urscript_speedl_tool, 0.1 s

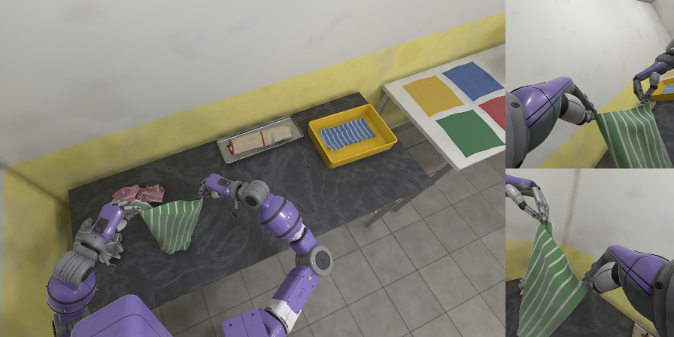R -178 909 398, -57 82 -3, -68 -45 58, 0, tips 14 52 121, 23 52 126, 3 47 125, -12 47 122. L -369 814 307, 26 76 60, -19 65 -74, 0, tips 14 -47 123, 22 -53 126, 4 -46 125, -12 -47 121. Base. Camera 1308, 0 87 49, 100 0 0

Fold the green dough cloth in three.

speedl(in_tool([-0.005, 0.033, -0.108, -0.32, -0.37, 0.21]), a=5) # right
rq_move(255) # right
set_thumb([0.000, 0.000, 0.000]) # right
set_index([0.000, 0.000, 0.000]) # right
set_middle([0.000, 0.000, 0.000]) # right
set_ring([0.000, 0.000, 0.000]) # right
speedl(in_tool([-0.005, -0.002, 0.008, 0.05, -0.26, -0.39]), a=5) # left
rq_move(255) # left
set_thumb([0.000, 0.000, 0.000]) # left
set_index([0.000, 0.000, 0.000]) # left
set_middle([0.000, 0.000, 0.000]) # left
set_ring([0.000, 0.000, 0.000]) # left
set_base([0.000, 0.000, 0.00])
